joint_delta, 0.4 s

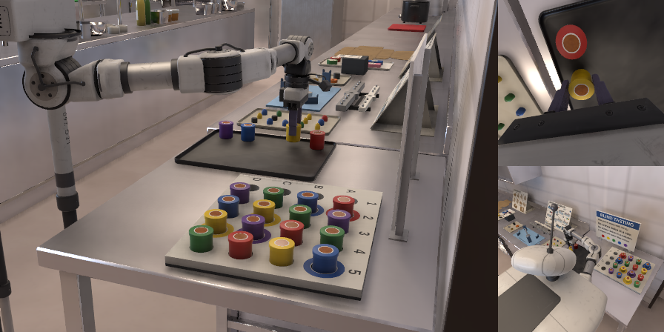R joints -12 94 -90 70 -86 91 -100, 669 460 54, 0 0 -100, 2 -100 0, 42. Torso joints 640. Base. Camera 1018 -999 487, -29 89 -34, 95 32 2

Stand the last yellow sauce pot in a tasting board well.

R559538529522528538468490 B500500500
